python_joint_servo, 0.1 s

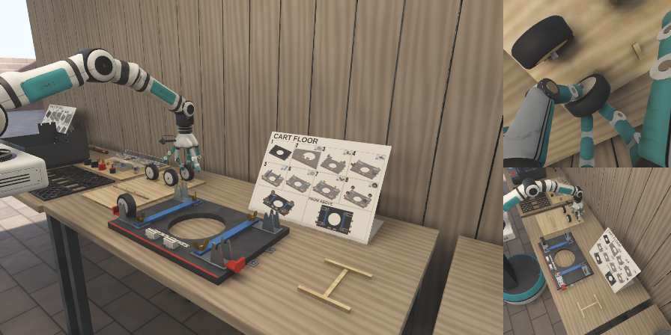R joints -2 62 57 0 61 2, 762 31 76, 0 0 -100, 100 0 0, 33, tips 0 -24 146, 112 -36 129, 14 20 147, -15 20 147, -111 -36 131. Torso joints 693. Base. Camera -150 -1007 464, 77 57 -28, 60 -80 1
arm.servo_j([-0.044, 1.084, 0.995, -0.001, 1.063, 0.043])
arm.gripper.move(0.033)
arm.move_thumb(0.000, -0.024, 0.146)
arm.move_index(0.112, -0.036, 0.129)
arm.move_middle(0.014, 0.020, 0.147)
arm.move_ring(-0.015, 0.020, 0.147)
arm.move_little(-0.111, -0.036, 0.131)
torso.move(0.693)
base.move(0.000, 0.000, 0.000)

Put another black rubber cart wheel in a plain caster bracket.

arm.gripper.move(0.021)
arm.move_thumb(0.000, -0.016, 0.144)
arm.move_index(0.112, -0.036, 0.130)
arm.move_middle(0.009, 0.013, 0.145)
arm.move_ring(-0.009, 0.013, 0.145)
arm.move_little(-0.112, -0.037, 0.130)
